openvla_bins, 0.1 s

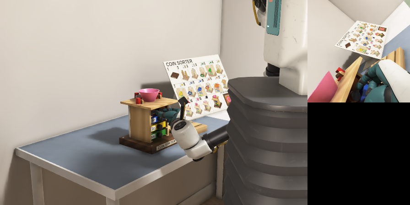R 29 33 1412, -73 -18 66, 68 -18 71, 14, tips 15 26 124, 15 68 126, 6 43 72, -10 40 63, -22 40 57. Base. Camera 516, -1 -97 -24

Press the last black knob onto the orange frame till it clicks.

134 128 123 128 128 128 37 128 128 128 128 128 128 128 129 129 128 128 128 128 128 128 128 128 128
